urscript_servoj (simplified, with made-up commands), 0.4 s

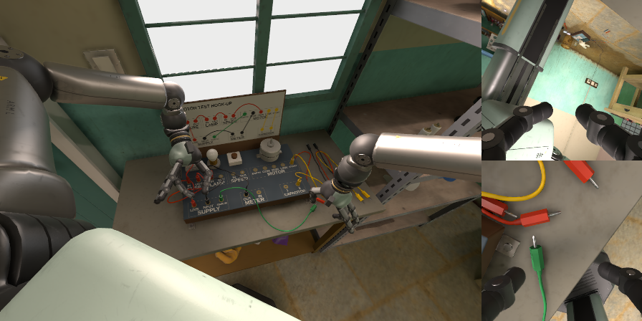R joints 100 22 -127 96 -56 5 -86, 523 -133 49, 0 0 -100, -35 -94 0, 68, tips 0 -44 142, 23 103 129, 0 42 144, -23 102 129. L joints 109 58 -132 102 -72 68 -78, 336 249 215, -63 -63 -44, 77 -54 -33, 21, tips 0 22 145, 23 -101 131, 0 -16 146, -23 -99 132. Torso joints 780. Base. Head 22 50. Camera 127 30 682, 59 24 -77, 38 -93 0
right: servoj([1.7416, 0.3805, -2.2114, 1.6811, -0.9835, 0.0940, -1.5038])
right: rq_move(119)
right: set_thumb([0.000, -0.044, 0.142])
right: set_index([0.023, 0.103, 0.129])
right: set_middle([0.000, 0.042, 0.144])
right: set_ring([-0.023, 0.102, 0.129])
left: servoj([1.9008, 1.0127, -2.2983, 1.7820, -1.2487, 1.1809, -1.3611])
left: rq_move(213)
left: set_thumb([0.000, 0.022, 0.145])
left: set_index([0.023, -0.101, 0.131])
left: set_middle([0.000, -0.016, 0.146])
left: set_ring([-0.023, -0.099, 0.132])
set_torso([0.780])
set_base([0.000, 0.000, 0.0000])
set_head([0.3854, 0.8723])

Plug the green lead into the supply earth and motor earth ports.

right: servoj([1.7043, 0.3621, -2.2211, 1.6397, -0.9632, 0.0819, -1.5194])
right: rq_move(117)
right: set_thumb([0.000, -0.044, 0.143])
right: set_index([0.023, 0.104, 0.129])
left: rq_move(211)
left: set_thumb([0.000, 0.020, 0.145])
left: set_index([0.023, -0.103, 0.129])
left: set_middle([0.000, -0.018, 0.146])
left: set_ring([-0.023, -0.103, 0.128])
set_base([0.000, 0.000, -0.0002])
